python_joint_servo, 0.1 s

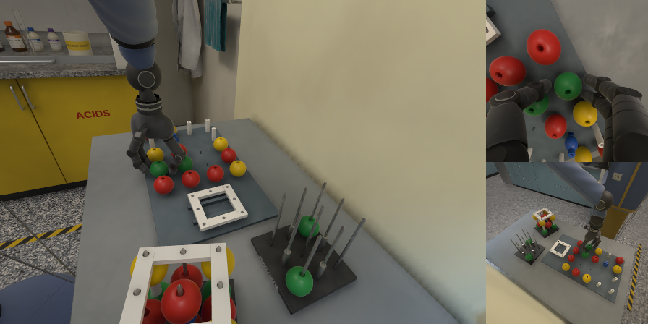R joints 107 18 -116 117 -65 5 35, 621 8 45, 0 0 -100, -88 48 0, 57, tips 0 -40 177, 15 39 178, -15 39 178. Torso joints 688. Base. Camera 628 -567 471, 34 74 -59, 93 -35 9
arm.servo_j([1.859, 0.318, -2.022, 2.043, -1.135, 0.082, 0.607])
arm.gripper.move(0.057)
arm.move_thumb(0.000, -0.040, 0.177)
arm.move_index(0.015, 0.039, 0.178)
arm.move_middle(-0.015, 0.039, 0.178)
torso.move(0.688)
base.move(0.000, 0.000, 0.000)

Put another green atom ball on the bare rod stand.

arm.gripper.move(0.046)
arm.move_thumb(0.000, -0.032, 0.177)
arm.move_index(0.015, 0.031, 0.178)
arm.move_middle(-0.015, 0.030, 0.178)
